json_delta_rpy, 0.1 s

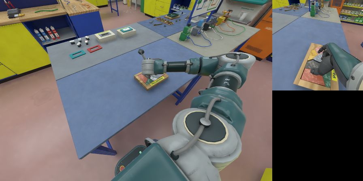R 477 -433 76, 51 -5 -86, -9 -100 0, 45, tips 15 6 125, 15 89 125, 7 43 74, -10 40 66, -21 39 59. Base. Camera 112 -49 545, 48 -35 -81, -59 -81 0

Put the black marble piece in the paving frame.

{"arm": {"position": {"x": -7.0, "y": -8.3, "z": 11.6}, "grip": 0.50}}
